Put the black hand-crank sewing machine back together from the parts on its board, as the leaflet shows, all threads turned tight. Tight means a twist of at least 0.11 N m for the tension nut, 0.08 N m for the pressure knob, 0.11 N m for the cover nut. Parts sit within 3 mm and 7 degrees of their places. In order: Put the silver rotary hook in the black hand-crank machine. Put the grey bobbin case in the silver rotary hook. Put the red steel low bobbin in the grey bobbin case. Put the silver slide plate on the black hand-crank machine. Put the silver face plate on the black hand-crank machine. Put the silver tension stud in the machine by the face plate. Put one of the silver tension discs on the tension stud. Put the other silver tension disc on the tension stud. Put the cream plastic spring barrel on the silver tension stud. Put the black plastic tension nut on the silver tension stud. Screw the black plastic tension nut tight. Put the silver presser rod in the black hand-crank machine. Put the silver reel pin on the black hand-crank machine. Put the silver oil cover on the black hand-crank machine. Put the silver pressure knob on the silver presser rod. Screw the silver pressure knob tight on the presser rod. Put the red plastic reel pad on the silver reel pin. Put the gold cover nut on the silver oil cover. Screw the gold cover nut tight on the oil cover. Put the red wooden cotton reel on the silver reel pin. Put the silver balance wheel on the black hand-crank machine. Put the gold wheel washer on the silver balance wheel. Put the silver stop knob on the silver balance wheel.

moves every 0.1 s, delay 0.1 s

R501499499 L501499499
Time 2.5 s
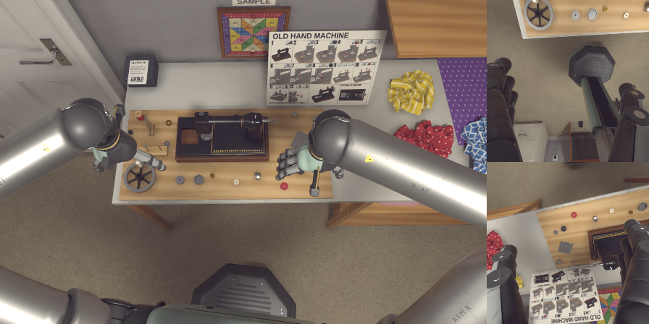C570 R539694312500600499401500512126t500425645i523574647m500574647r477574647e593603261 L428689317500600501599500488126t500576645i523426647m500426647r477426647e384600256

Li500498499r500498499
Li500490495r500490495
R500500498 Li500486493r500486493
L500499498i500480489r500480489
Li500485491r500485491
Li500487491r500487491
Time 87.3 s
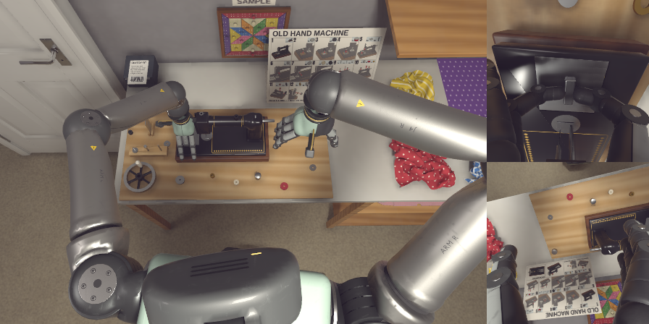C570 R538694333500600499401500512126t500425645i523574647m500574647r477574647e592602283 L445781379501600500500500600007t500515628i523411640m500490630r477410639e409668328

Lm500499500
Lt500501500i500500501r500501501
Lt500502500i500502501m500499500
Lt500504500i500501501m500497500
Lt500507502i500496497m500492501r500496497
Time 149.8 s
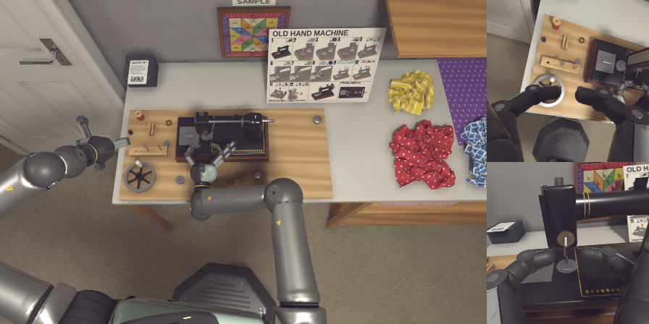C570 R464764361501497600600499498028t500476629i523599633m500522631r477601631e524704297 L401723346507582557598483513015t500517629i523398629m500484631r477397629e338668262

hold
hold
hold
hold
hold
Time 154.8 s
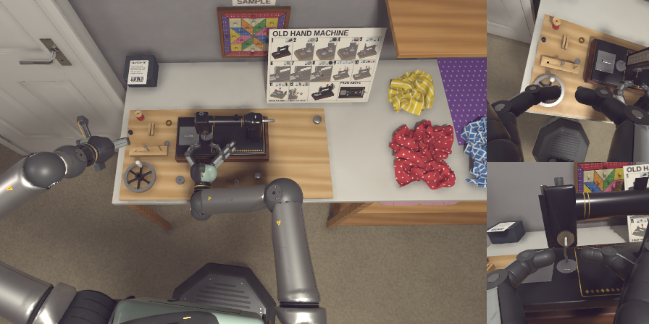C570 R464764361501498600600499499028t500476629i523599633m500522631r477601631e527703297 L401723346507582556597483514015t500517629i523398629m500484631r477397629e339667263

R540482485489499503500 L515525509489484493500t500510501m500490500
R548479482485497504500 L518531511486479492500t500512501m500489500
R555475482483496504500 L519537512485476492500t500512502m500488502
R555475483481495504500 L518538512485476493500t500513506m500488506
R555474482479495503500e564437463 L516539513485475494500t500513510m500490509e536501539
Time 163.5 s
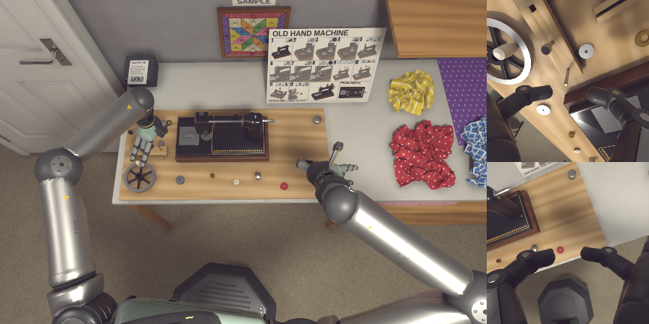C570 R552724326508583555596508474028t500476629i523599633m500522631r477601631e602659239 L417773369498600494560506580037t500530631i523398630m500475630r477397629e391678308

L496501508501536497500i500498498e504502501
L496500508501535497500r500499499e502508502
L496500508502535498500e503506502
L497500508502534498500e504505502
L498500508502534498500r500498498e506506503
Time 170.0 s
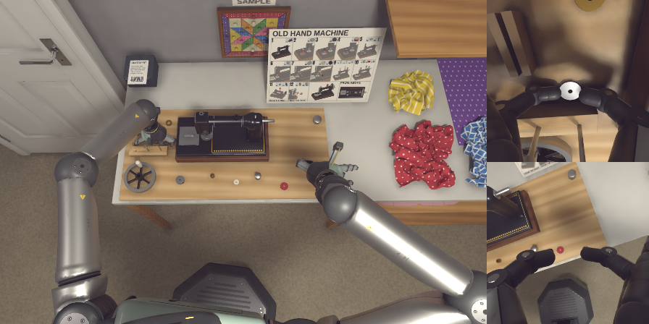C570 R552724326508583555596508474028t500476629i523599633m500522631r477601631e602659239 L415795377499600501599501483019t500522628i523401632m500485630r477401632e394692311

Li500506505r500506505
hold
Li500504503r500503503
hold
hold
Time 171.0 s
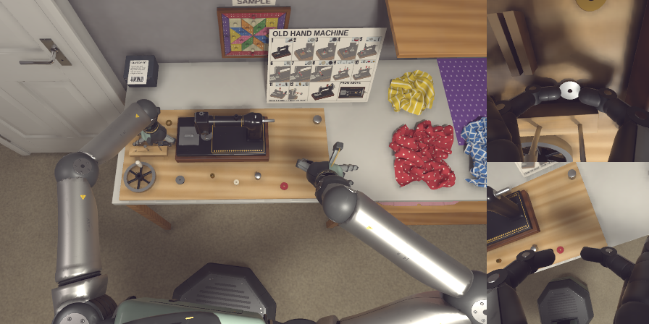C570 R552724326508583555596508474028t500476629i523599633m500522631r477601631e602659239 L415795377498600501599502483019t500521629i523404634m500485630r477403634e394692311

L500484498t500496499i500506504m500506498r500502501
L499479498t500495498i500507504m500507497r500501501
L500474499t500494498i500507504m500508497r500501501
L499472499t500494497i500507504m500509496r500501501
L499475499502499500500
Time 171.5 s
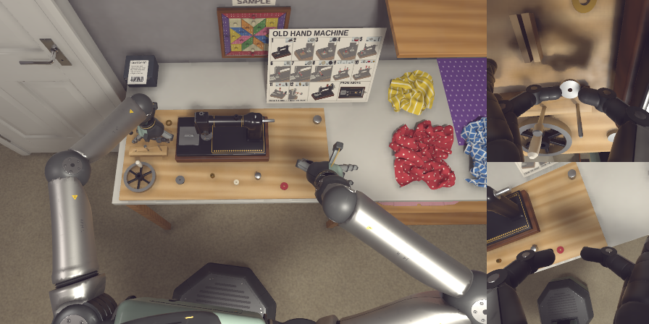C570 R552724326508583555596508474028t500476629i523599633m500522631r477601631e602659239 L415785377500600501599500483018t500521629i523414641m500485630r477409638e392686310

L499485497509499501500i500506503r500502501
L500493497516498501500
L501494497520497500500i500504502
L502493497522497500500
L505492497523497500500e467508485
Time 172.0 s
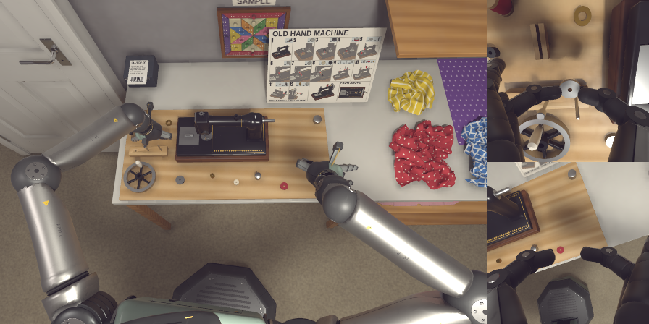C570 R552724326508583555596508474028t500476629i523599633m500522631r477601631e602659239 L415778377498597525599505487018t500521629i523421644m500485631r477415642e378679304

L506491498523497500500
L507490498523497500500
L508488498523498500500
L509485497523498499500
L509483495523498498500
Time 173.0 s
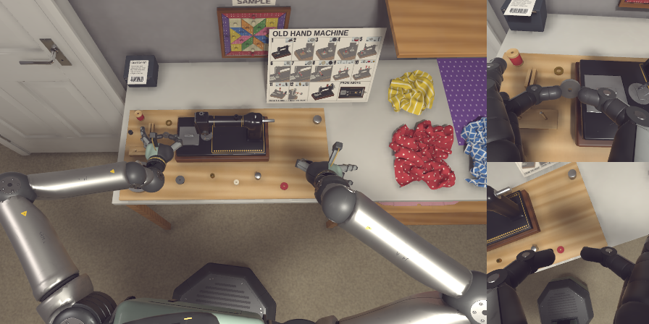C570 R551724326508583555596508474028t500476629i523599633m500522631r477601631e602659239 L429764370499545589600503499017t500521629i523422645m500485631r477415643e362685296

L556496471522498499500
L557498473522498499500
L552499479522499499500
L541499487521500499500
L526500497517500500500
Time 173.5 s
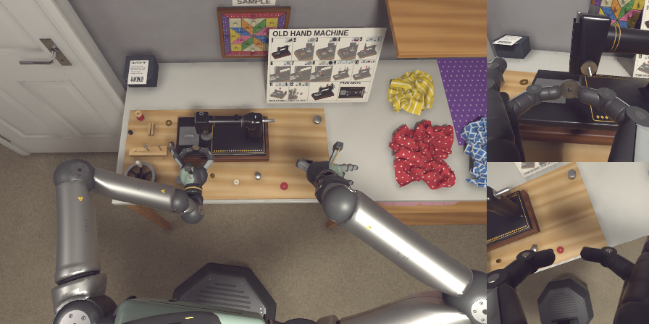C570 R552724326508583555596508474028t500476629i523599633m500522631r477601631e602659239 L457762358498507600600500502017t500521629i523422645m500485631r477415643e389699310

L513500506511500500500
L502500510505500500500
hold
L499499501
hold
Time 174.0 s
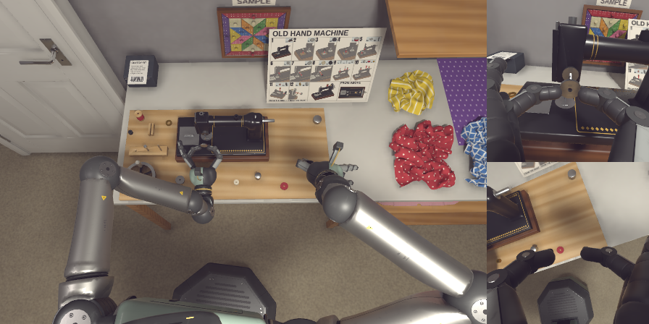C570 R552724326508583555596508474028t500476629i523599633m500522631r477601631e602659239 L462762360498493600600500502018t500521629i523422645m500485631r477415643e404702312

hold
L499500500
L499500502
L499500504
L499500505
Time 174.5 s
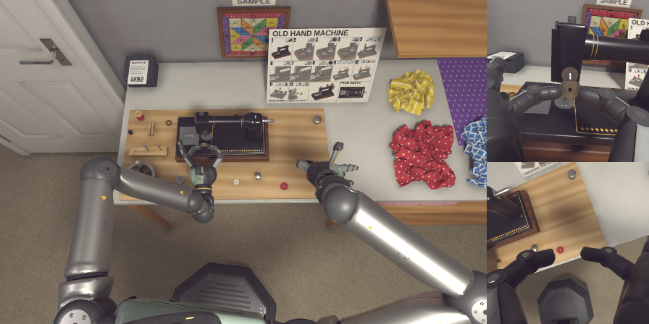C570 R552724326508583555596508474028t500476629i523599633m500522631r477601631e602659239 L463762361498493600600500502018t500521629i523422645m500485631r477415643e405701312

L499500505499499500500
L499500505
L499500504
L499499503
L499499503
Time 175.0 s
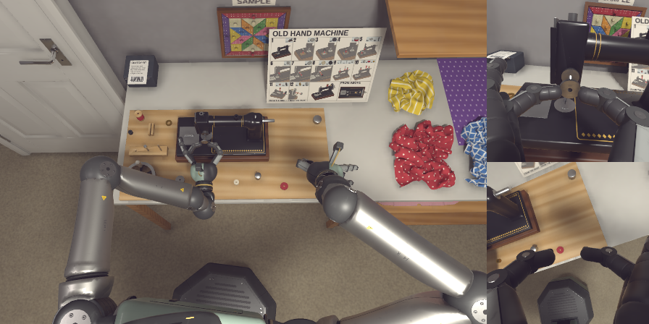C570 R552724326508583555596508474028t500476629i523599633m500522631r477601631e602659239 L463762364497494600600500503018t500521629i523422645m500485631r477415643e405702312

L499499503
L499499502
L499498502
hold
L499499502
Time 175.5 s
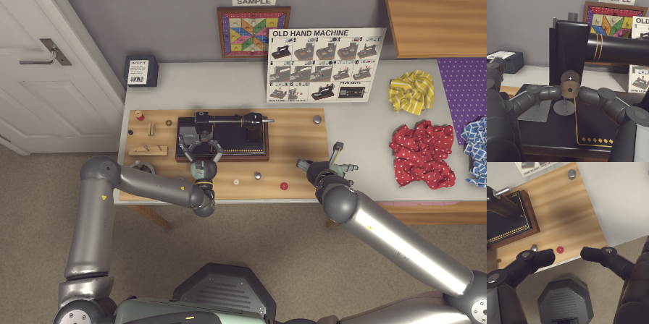C570 R552724326508583555596508474028t500476629i523599633m500522631r477601631e602659239 L463762366497494600600500503018t500521629i523422645m500485631r477415643e405701312

L499499503
L499499503
L499499504
L499499505
L499499504
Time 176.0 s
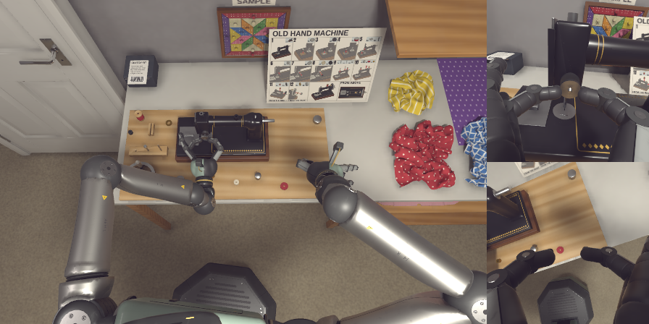C570 R552724326508583555596508474028t500476629i523599633m500522631r477601631e602659239 L463762368497494600600500503018t500521629i523422645m500485631r477415643e405700312

L499499504
L499499504
L499499503
L500499501
L500499501
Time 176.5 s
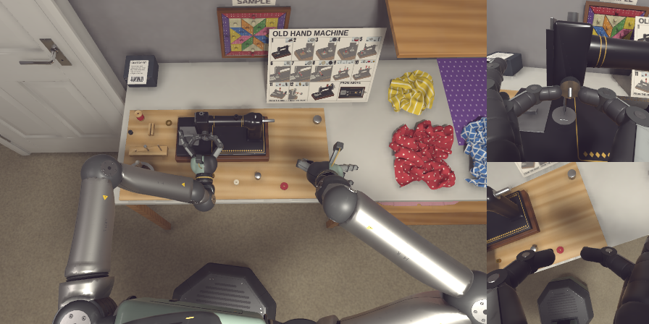C570 R552724326508583555596508474028t500476629i523599633m500522631r477601631e602659239 L463762371497494600600500503018t500521629i523422645m500485631r477415643e406699312

L499499501
L499499502
hold
hold
L499499499
hold
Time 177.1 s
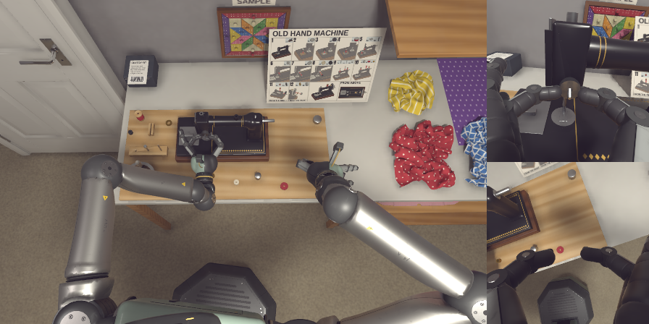C570 R552724326508583555596509474028t500476629i523599633m500522631r477601631e602659239 L463762371497494600600500503018t500520629i523422645m500485631r477415643e406699312

hold
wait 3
Lt500497499m500505498r500498499
Lt500499500m500501500r500499500
Lt500501500m500499500
hold
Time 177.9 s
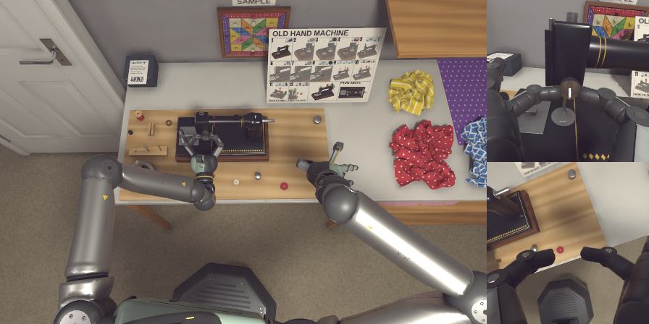C570 R552724326508583555596508474028t500476629i523599633m500522631r477601631e602659239 L463762371497494600600500503018t500521629i523422645m500485631r477415642e406699312

Lt500502500m500498500r500501500
Lt500502500m500498500r500501501
Lt500505500i500497499m500494500r500498499
Lt500503500i500488493m500494500r500490494
Lt500501500i500484491r500487491
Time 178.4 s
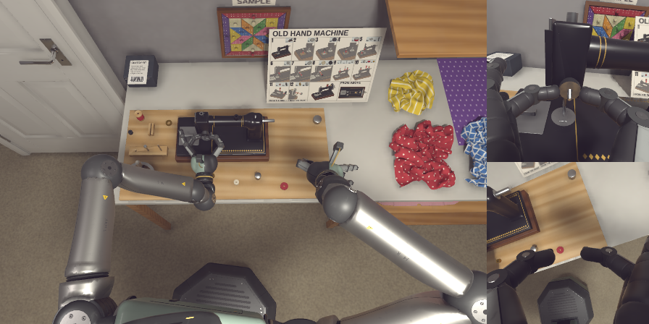C570 R552724326508583555596508474028t500476629i523599633m500522631r477601631e602659239 L463762371497494600600500503023t500523629i523421644m500483631r477415642e406699312

Li500484490r500491493
Li500487491r500495496
Li500492493r500496497
L499500497i500495495r500495496
L499499491
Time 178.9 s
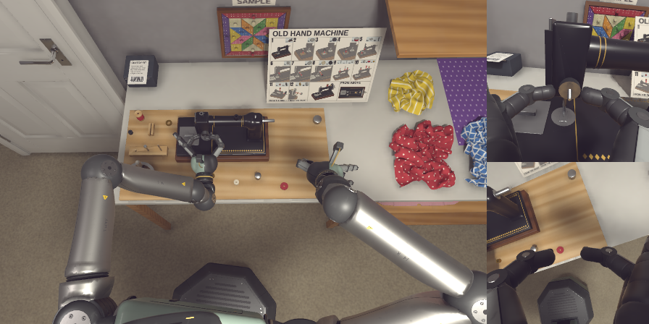C570 R552724326508583555596508474028t500476629i523599633m500522631r477601631e602659239 L463762371497494600600500503028t500524629i523401632m500478631r477406637e406699312

L499499487i500498498r500496497
L499499485r500496497
L498499486r500496497
L499499487r500496496
L499499490
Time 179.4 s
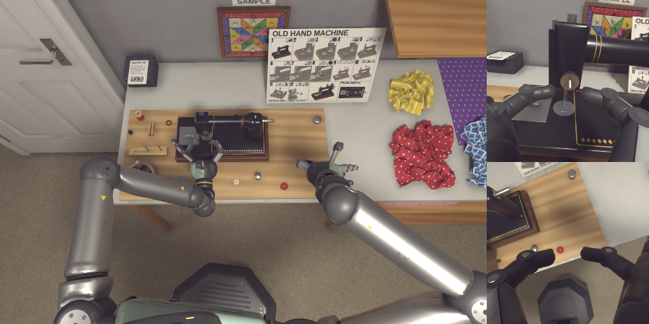C570 R552724326508583555596508474028t500476629i523599633m500522631r477601631e602659239 L463762365497494600600500503028t500524629i523398629m500478631r477401632e404701312

hold
hold
hold
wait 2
R499495499e499496502 L499495499e502496500
R499487499e499488502 L499487499e502488500
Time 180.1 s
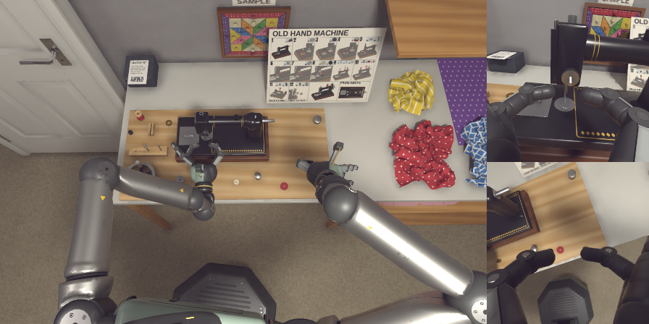C570 R552724326508583555596508474028t500476629i523599633m500522631r477601631e602659239 L463762363497494600600500503028t500524629i523398629m500478631r477398629e404702312

R499479499e499480501 L499479499e501480500
R499474498e499478501 L499475498e500477500
R498472498e499477501 L499473498e498477500
R498475499e499478502 L499475499e499478500
R499478499e499479502 L499479500e502479500
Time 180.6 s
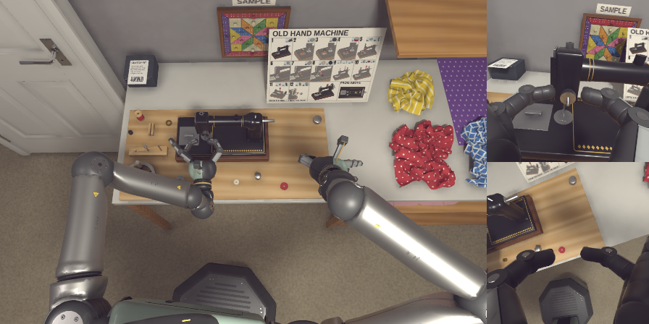C570 R552713326508583555596509474028t500476629i523599633m500522631r477601631e602649238 L463751362497494600600500503028t500524629i523398629m500478631r477398629e403692312

R499484499e500481503 L499484500e505482500
R499492499e500489503 L499492499e505490500
Re499497502
hold
hold
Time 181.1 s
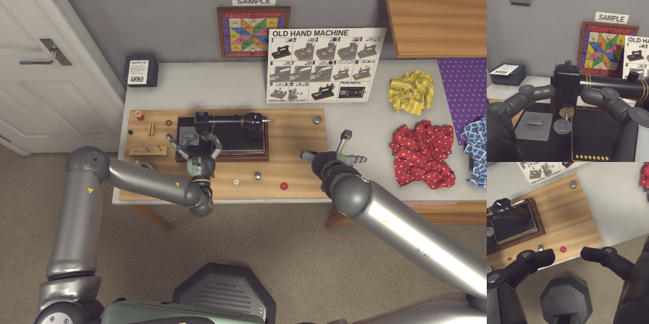C570 R552707326508583555596508474028t500476629i523599633m500522631r477601631e602642239 L463745363497494600600500503028t500524629i523398629m500478631r477398629e404685312

hold
L498502502496500498500
L497507506491501497500
L497509508487502497500
L497508508483504497500
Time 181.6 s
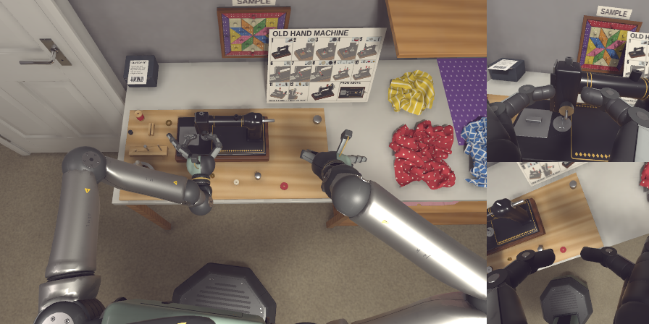C570 R552706326508583555596509474028t500476629i523599633m500522631r477601631e602642239 L462746364497500600600498503028t500524629i523398629m500478631r477398629e401684312

L498505503481507497500
L500501497482510496500
L504497490482512497500
L509495486482512498500
L515498487481511497500
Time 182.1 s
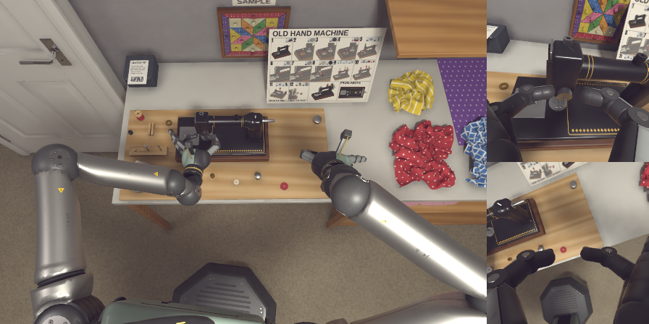C570 R552706326508583555596508474028t500476629i523599633m500522631r477601631e602642239 L463750365512532594599492490028t500524629i523398629m500478631r477398629e389674309

L519503491481509496500
L523509495479505496500
L526516498478500496500
L525520497478496497500
L523520494478494499500
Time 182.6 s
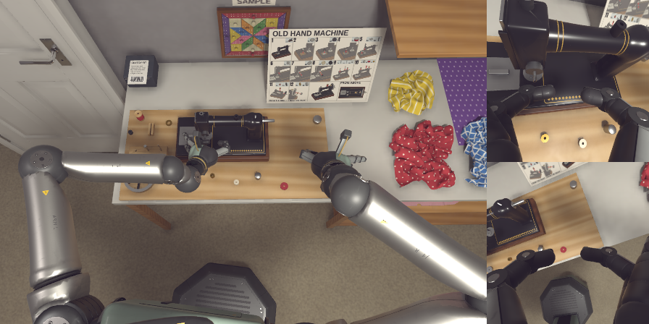C570 R552706326508583555596508474028t500476629i523599633m500522631r477601631e602642239 L474754360525562574597480484028t500524629i523398629m500478631r477398629e386674309

L521519487478492500500
L518517482479491502500
L515517477479491503500
L512515475480491504500
L510515473480490504500
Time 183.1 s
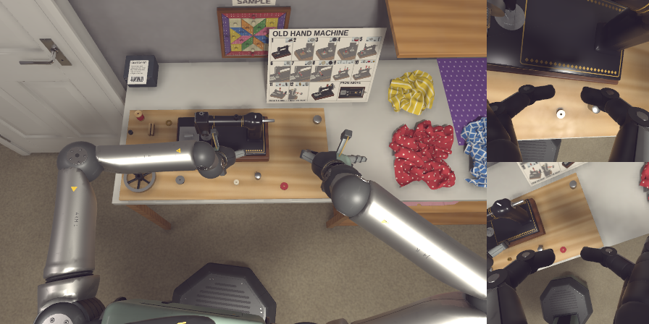C570 R552706326508583555596508474028t500476629i523599633m500522631r477601631e602642239 L485765353515587547597479507028t500524629i523398629m500478631r477398629e404678312

L508517472480490504500e533502501
L507520473480491505500e534502499
L505522477481492504500e530510499
L503526483483493503500e524515497
L501528490487496501500e521511498
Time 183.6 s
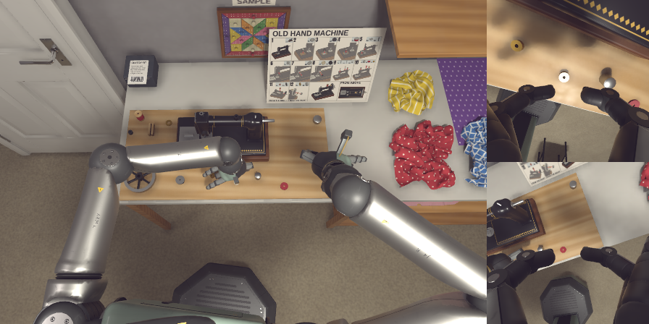C570 R552706326508583555596508474028t500476629i523599633m500522631r477601631e602642239 L489776338502599513595494530028t500524629i523398629m500478631r477398629e421681312

L500524495493498500500e513507497
L499519498
L499511499
L499503499
hold
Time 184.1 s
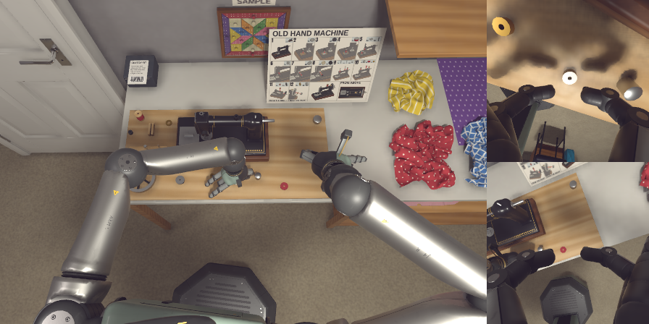C570 R552706326508583555596508474028t500476629i523599633m500522631r477601631e602642239 L490788335500600501594499535028t500524629i523398629m500478631r477398629e427686311

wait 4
L498499500
hold
hold
hold
L499505499501501501500
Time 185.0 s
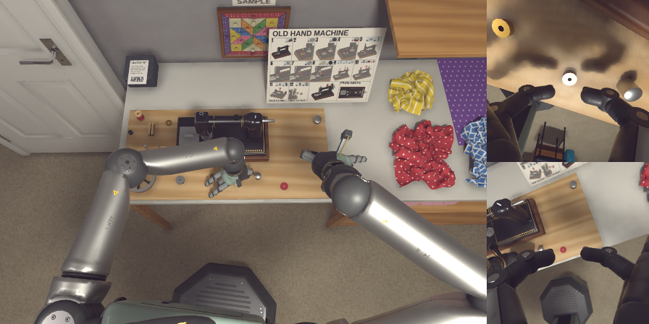C570 R552706326508583555596509474028t500476629i523599633m500522631r477601631e602642239 L490788336501600501594499535028t500524629i523398629m500478631r477398629e426686311

L499511500502501502500
L499514499
L499513499
hold
L499501499
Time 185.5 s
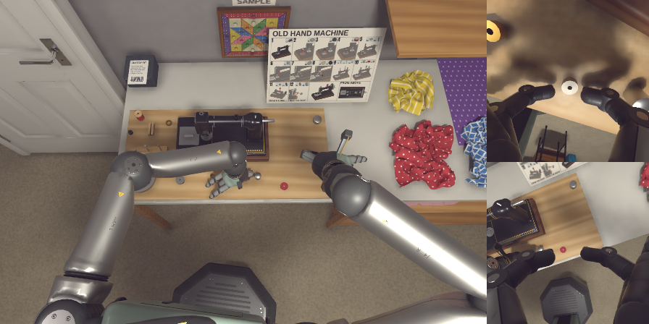C570 R552706326508583555596509474028t500476629i523599633m500522631r477601631e602642239 L490794336499600503594500534028t500524629i523398629m500478631r477398629e429689310

hold
hold
Lt500498500m500502500
L499500499t500495500m500506500
hold
Lt500496500m500506500
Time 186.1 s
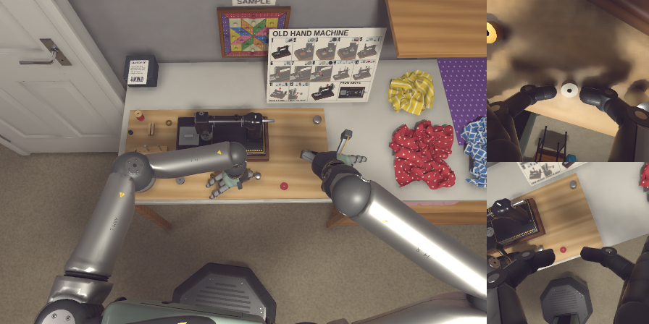C570 R552706326508583555596508474028t500476629i523599633m500522631r477601631e602642239 L490794336499600503594500534023t500522629i523398629m500481631r477398629e429690310

Lt500497500m500506500
Lt500497500m500506500
Lt500497500m500506500
Lt500500499m500503498r500500501
Lt500498498i500502502m500505496r500503503
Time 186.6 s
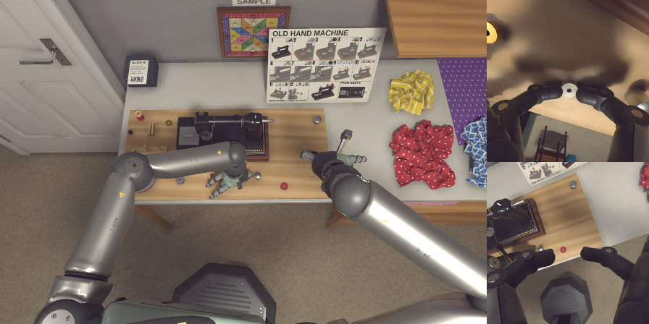C570 R552706326508583555596508474028t500476629i523599633m500522631r477601631e602642239 L490794336499600503594500534014t500518630i523398629m500487632r477398629e429690310

Lt500497497i500504504m500507495r500506505
Lt500498498i500505504m500504497r500506505
Lt500496499i500506505m500505498r500506505
Li500506505r500506505
Li500507505r500507505
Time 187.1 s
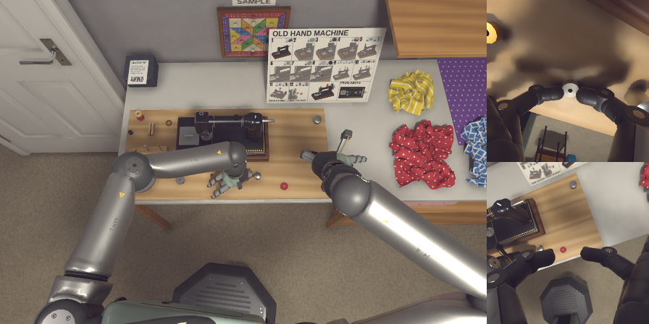C570 R552706326508583555596509474028t500476629i523599633m500522631r477601631e602642239 L490794336499600503594500534013t500518628i523404634m500488630r477404635e429690310

Li500507505m500505498r500504503
hold
Li500505503
hold
Lr500501501
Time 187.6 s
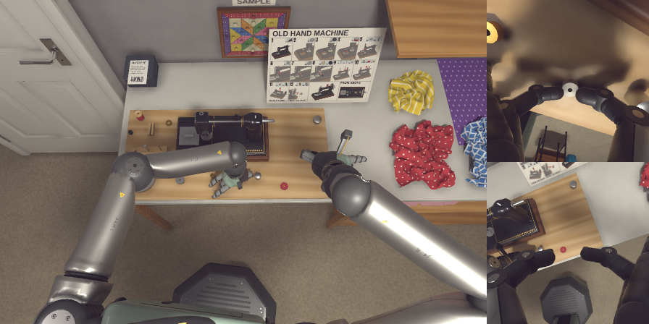C570 R552706326508583555596508474028t500476629i523599633m500522631r477601631e602642239 L490794336498600502594501534012t500518629i523410638m500488630r477407637e429690310

hold
Lt500497498r500500499
hold
hold
hold
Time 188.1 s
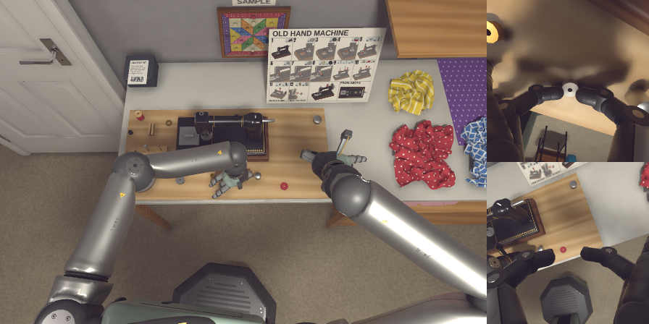C570 R552706326508583555596508474028t500476629i523599633m500522631r477601631e602642239 L490794336498600502594501534012t500518629i523410639m500488630r477408638e429690310

hold
Lt500495498i500506503m500507497r500499500
Li500507504r500501501
hold
hold
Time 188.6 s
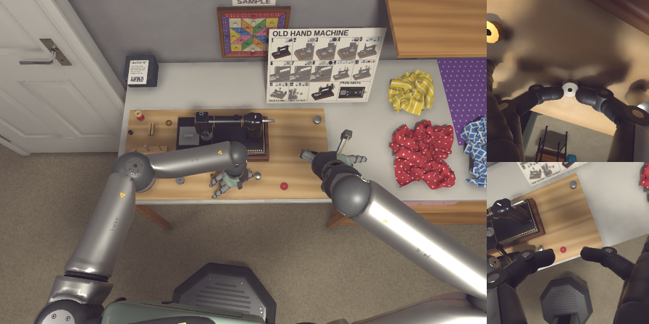C570 R552706326508583555596508474028t500476629i523599633m500522631r477601631e602642239 L490794336498600502594501534012t500518629i523411639m500488631r477408638e430690310

L500494499i500507504r500503502
L500487499
L499479499i500507504
L499475499501500500500t500495497i500506503r500502501
L498477499507502500500
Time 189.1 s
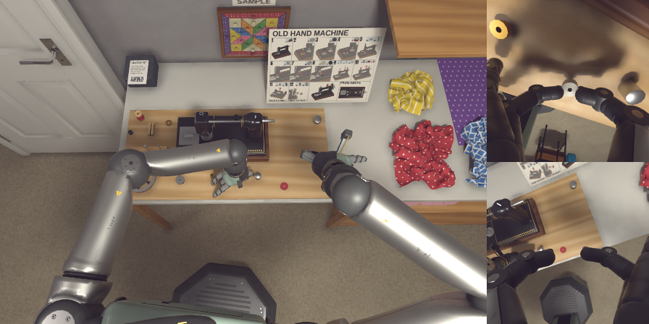C570 R552706326508583555596509474028t500476629i523599633m500522631r477601631e602642239 L490788336499600503594500534012t500518629i523419644m500488631r477411640e428687311

L497481499513504500500r500502501
L495481499518505499500m500508496r500503502
L491479501520506498500
L487479504521507497500
L482479508521508497500
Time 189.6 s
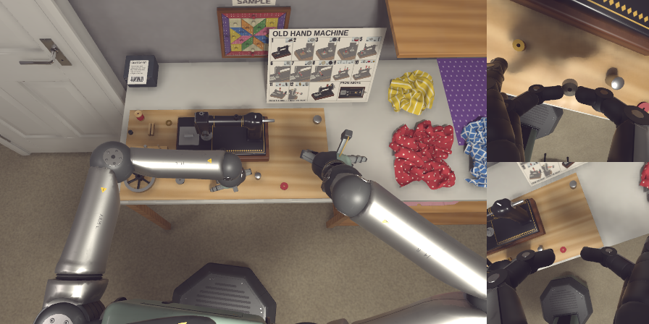C570 R552706326507583555596509474028t500476629i523599633m500522631r477601631e602642239 L487777337502595531597490524012t500518629i523422645m500488631r477414642e421678312

L478479511520509496500
L475479514520510496500
L474481515521511497500
L475482517521511498500
L479483517521510499500
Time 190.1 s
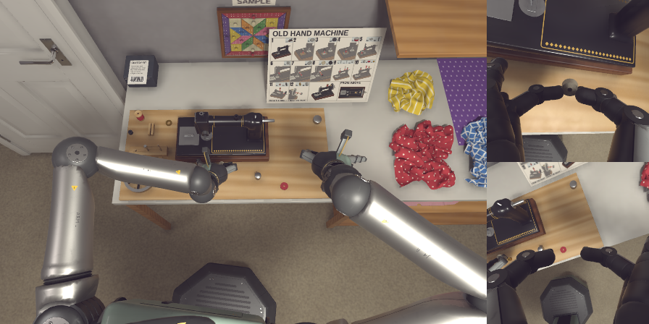C570 R552706326507583555596509474028t500476629i523599633m500522631r477601631e602642239 L476766345516576563598479499012t500518629i523422645m500488631r477415642e404671312

L483484516522509501500e478492495
L486487514523507503500
L489489512523504504500
L491494508522499503500
L492499505521495502500
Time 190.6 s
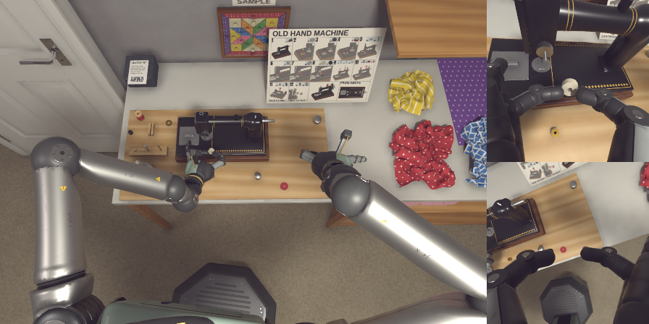C570 R552706326508583555596508474028t500476629i523599633m500522631r477601631e602642239 L468758354523546586597488480012t500518629i523422645m500488631r477415642e395667310

L492505502520492502500
L492508500519489501500
L491510498519488501500
L492510498520489502500
L495508500520492503500
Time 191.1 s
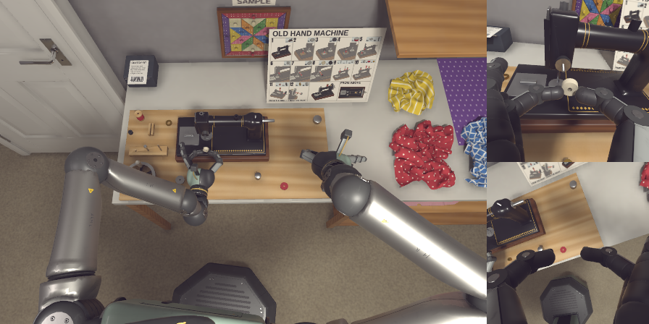C570 R552706326508583555596508474028t500476629i523599633m500522631r477601631e602642239 L464761355506513599600497495012t500518629i523422645m500488631r477415642e403685312

L497505502518494503500
L499502506511497502500
L499501510505499501500
L498499508
hold
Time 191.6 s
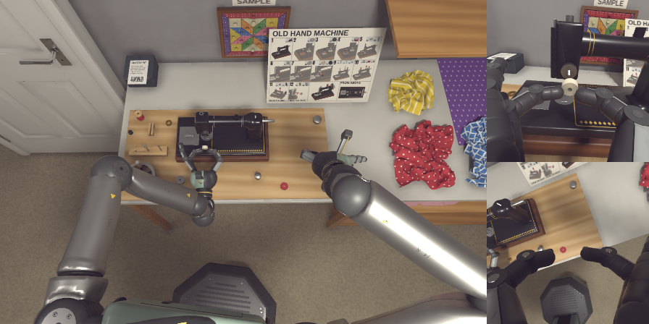C570 R552706326508583555596509474028t500476629i523599633m500522631r477601631e602642239 L463763359499491600600501501012t500518629i523422645m500488631r477415642e413697311

hold
hold
hold
L499499501499500500500
L499499504497500500500
L499499505496500499500
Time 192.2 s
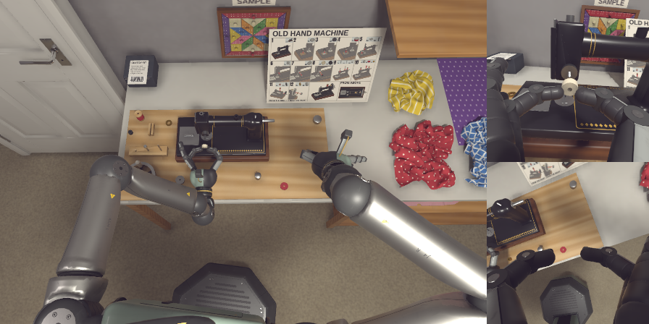C570 R552706326508583555596509474028t500476629i523599633m500522631r477601631e602642239 L463763360499492600600501501012t500518629i523422645m500488631r477415642e413696311

L499499505495500499500
L499500504495500500500
L499499504496500500500
L499499504497500500500
L499499505497500500500
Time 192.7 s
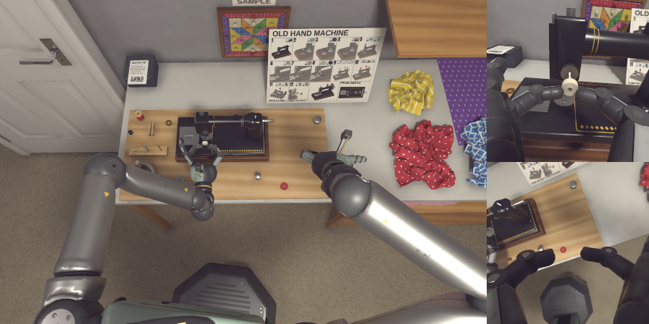C570 R552706326508583555596508474028t500476629i523599633m500522631r477601631e602642239 L463763363499500600600500501012t500518629i523422645m500488631r477415642e410694311

L499499504
L499499503
L499499502
L499499502
hold
